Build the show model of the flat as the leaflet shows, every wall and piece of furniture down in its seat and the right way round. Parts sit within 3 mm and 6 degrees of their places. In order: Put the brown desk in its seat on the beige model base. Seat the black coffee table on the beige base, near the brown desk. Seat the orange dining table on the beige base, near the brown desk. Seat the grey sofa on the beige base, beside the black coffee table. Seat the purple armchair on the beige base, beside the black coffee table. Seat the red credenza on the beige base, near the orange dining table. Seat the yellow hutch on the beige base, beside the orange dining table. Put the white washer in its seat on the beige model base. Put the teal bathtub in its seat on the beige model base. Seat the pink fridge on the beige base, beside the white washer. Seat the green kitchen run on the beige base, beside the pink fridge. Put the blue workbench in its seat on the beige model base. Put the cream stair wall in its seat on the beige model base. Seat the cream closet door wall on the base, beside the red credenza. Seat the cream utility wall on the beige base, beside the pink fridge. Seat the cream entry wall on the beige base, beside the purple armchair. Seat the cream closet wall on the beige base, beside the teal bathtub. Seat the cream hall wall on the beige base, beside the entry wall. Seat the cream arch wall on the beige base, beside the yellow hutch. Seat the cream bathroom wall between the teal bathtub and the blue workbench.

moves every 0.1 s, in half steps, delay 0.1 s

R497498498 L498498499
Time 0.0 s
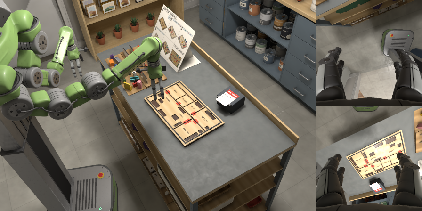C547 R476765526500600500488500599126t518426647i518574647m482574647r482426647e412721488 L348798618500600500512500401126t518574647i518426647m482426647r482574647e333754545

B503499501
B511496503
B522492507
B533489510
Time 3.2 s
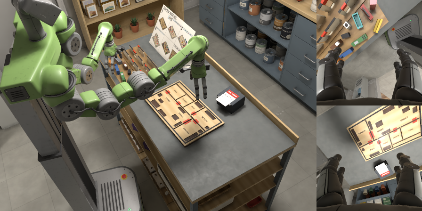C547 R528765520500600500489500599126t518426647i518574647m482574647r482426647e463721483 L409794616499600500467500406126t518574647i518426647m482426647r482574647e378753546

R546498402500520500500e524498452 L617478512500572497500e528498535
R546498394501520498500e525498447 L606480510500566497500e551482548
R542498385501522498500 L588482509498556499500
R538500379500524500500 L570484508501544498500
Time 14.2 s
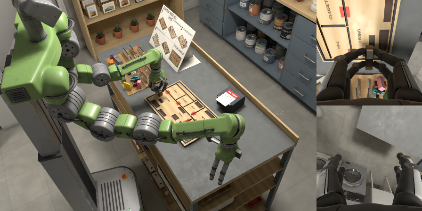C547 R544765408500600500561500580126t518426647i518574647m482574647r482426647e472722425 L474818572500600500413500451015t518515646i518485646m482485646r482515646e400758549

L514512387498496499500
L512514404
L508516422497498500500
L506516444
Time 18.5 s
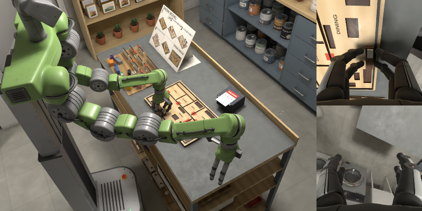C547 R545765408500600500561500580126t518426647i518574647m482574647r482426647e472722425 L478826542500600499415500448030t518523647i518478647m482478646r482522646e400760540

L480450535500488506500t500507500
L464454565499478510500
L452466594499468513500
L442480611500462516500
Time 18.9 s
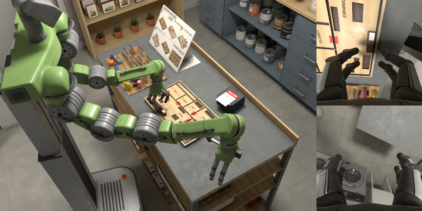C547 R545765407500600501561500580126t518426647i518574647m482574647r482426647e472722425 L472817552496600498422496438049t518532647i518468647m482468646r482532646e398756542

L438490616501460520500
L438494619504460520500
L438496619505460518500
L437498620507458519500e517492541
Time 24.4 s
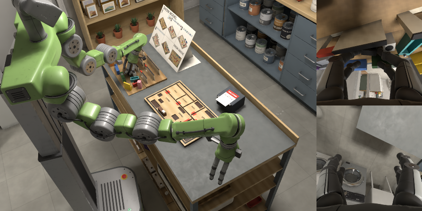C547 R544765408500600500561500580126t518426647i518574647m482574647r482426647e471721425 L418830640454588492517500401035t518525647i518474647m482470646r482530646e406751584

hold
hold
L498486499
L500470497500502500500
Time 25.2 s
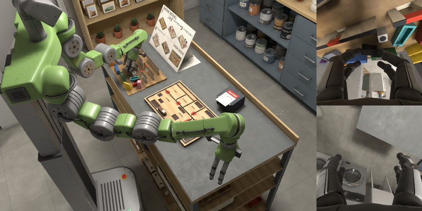C547 R544765408500600500561500580126t518426647i518574647m482574647r482426647e471721425 L421820639454589496510500401034t518525647i518475647m482470646r482530646e405749581

L579456450500570503500
L586474445500578503500
L587490443499580502500
L583498445500580500500
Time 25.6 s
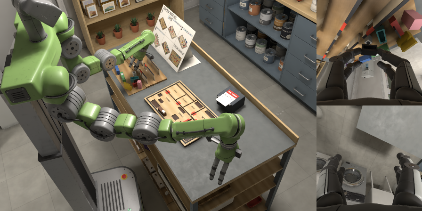C547 R545765408500600500561500580126t518426647i518574647m482574647r482426647e471721425 L437810630456588518462501407034t518525647i518475647m482470646r482530646e406750567

L577500443500580500500
L573500439498580499500
L568500435498582499500
L561500431500582500500
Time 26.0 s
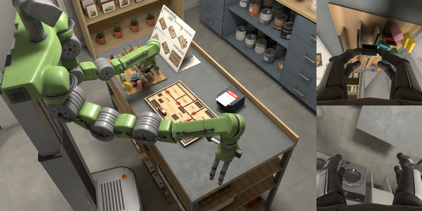C547 R545765408500600500560500580126t518426647i518574647m482574647r482426647e471721425 L455810618474588540417500444034t518525647i518475647m482470646r482530646e404756556

L552500426500580500500
L546500421498580499500
L537500415498580499500
L528502410500580500500
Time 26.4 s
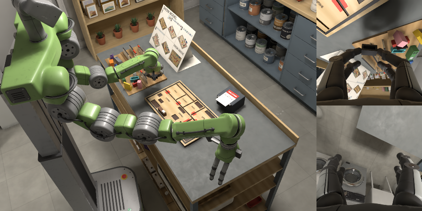C547 R545765408500600500561500580126t518426647i518574647m482574647r482426647e471721425 L468810602500588548400500501034t518525647i518475647m482470646r482530646e395761547

L518506410500578500500
L514510411498574499500
L511520421498566499500
L510530434498556499500
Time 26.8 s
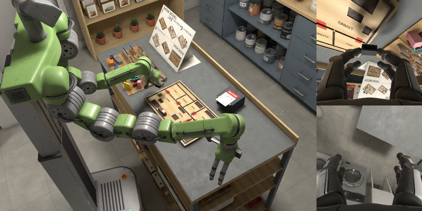C547 R544765408500600500561500580126t518426647i518574647m482574647r482426647e471721425 L474811583526588540416500555034t518525647i518475647m482470646r482530646e382764541

L508542451497542500500
L506548466499530502500
L502546480500518500500
L498536490498508499500
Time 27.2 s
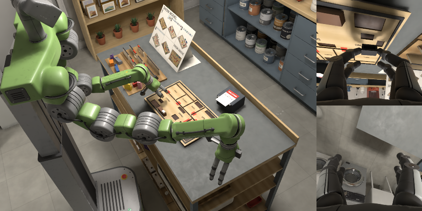C547 R544765408500600500561500580126t518426647i518574647m482574647r482426647e471721425 L476819571538588529439500579034t518525647i518475647m482470646r482530646e377766540

L497522497
L497510500
hold
hold
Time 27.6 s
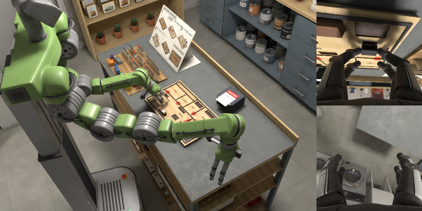C547 R544765408500600500561500580126t518426647i518574647m482574647r482426647e471721425 L477825569539588527441501581034t518525647i518475647m482470646r482530646e376767540

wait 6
L497500503
hold
L497500503
hold
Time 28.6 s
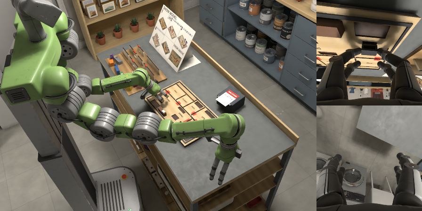C547 R544765408500600500561500580126t518426647i518574647m482574647r482426647e471721425 L477825570539588527441501581034t518525647i518475647m482470646r482530646e376767540

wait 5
L497504500
L496510502
L496512502501498498500
L499508502
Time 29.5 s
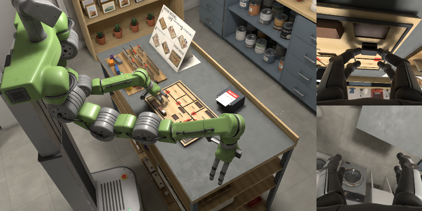C547 R544765408500600500561500580126t518426647i518574647m482574647r482426647e471721425 L476826570539588527441501581034t518525647i518475647m482470646r482530646e376768540

L499506502
L499506502
L497506500
L497506500
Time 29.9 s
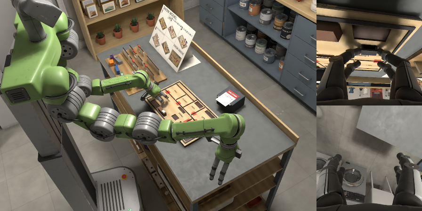C547 R544765408500600500561500580126t518426647i518574647m482574647r482426647e471721425 L476828570539588528441501580034t518525647i518475647m482470646r482530646e376768540

hold
hold
hold
L499494502
L499486502
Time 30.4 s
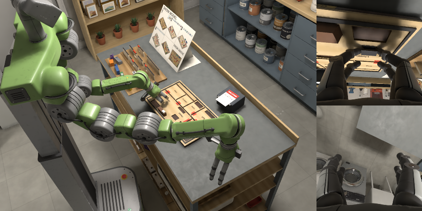C547 R544765408500600500561500580126t518426647i518574647m482574647r482426647e471721425 L476828570539588528441501580034t518525647i518475647m482470646r482530646e376768540

L499486502
L499488502
hold
hold
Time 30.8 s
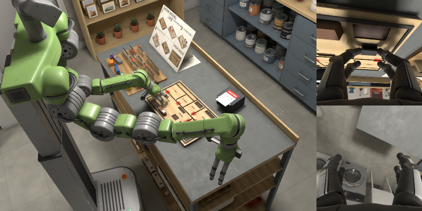C547 R545765408500600500560500580126t518426647i518574647m482574647r482426647e471721425 L476826570539588528441501580034t518525647i518475647m482470646r482530646e375768540

hold
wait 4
L496486502
L496472502
L499460502501500498500
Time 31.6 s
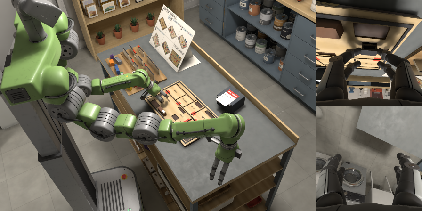C547 R545765408500600500561500580126t518426647i518574647m482574647r482426647e471721425 L476825570539588528441501580034t518525647i518475647m482470646r482530646e375768540

L502456501501500496500
L505464504504500493500
L509478505506500490500
L512492505510500482500
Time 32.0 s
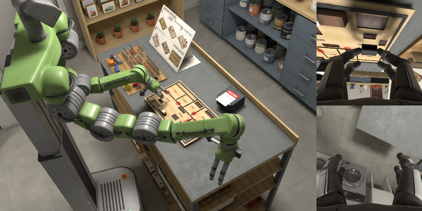C547 R544765408500600500561500580126t518426647i518574647m482574647r482426647e471721425 L477817570542586530441501581034t518525647i518475647m482470646r482530646e374766539

L515500508513500479500
L512508508512500481500
L509514505508500485500
L505532504506500490500
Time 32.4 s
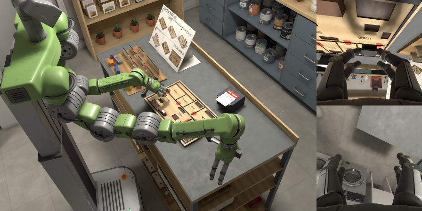C547 R544765408500600500561500580126t518426647i518574647m482574647r482426647e471721425 L481816572552577536441502581034t518525647i518475647m482470646r482530646e371768539

L503546503504500493500
L499544502
L499530502
L496520502
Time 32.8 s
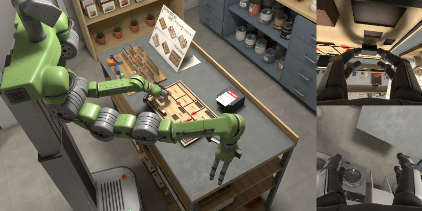C547 R544765408500600500561500580126t518426647i518574647m482574647r482426647e471721425 L482824572556573538441503581034t518525647i518475647m482470646r482530646e370770539

L496510502
hold
L499502502
hold
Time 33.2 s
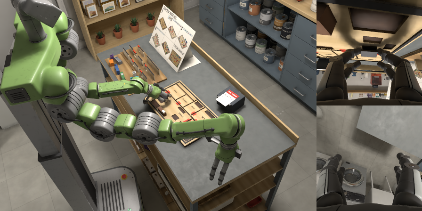C547 R544765408500600500561500580126t518426647i518574647m482574647r482426647e471721425 L482827572556573538441503581034t518525647i518475647m482470646r482530646e370771539

hold
Lt500499500i500501500
Lt500499500i500501500
Lt500501500i500499500m500499500r500501500
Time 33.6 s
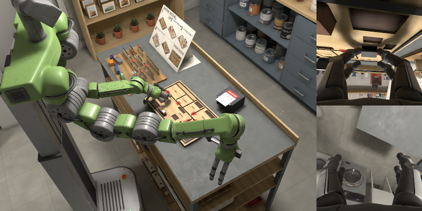C547 R544765408500600500561500580126t518426647i518574647m482574647r482426647e471721425 L482827572556573538441503581034t518525647i518475647m482470646r482530646e370771539

Lm500498500r500502500
Lt500502500i500499500m500497500r500503500
Lt500502500i500498500m500497500r500503500
Lt500507500i500493500m500494500r500506500
